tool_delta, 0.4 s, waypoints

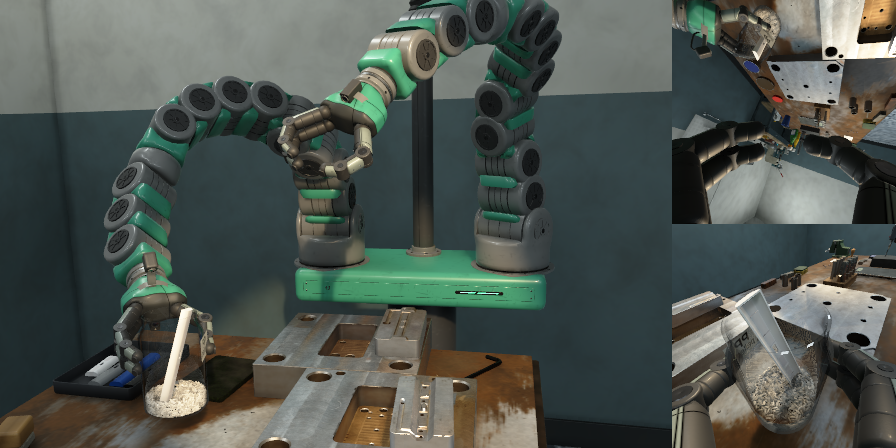R -233 316 818, 40 38 -83, -90 0 -43, 78, tips 0 -51 146, 12 44 147, -12 45 147. L -41 76 830, -59 61 -54, 79 27 -55, 35, tips 0 26 130, 12 -25 130, -12 -25 130. Camera 433, -1 18 98, 100 3 0

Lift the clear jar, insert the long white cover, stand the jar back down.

R465498515496501502485t500517499i500485499m500486499 L500500500500500500501t500501500i500501500m500501500
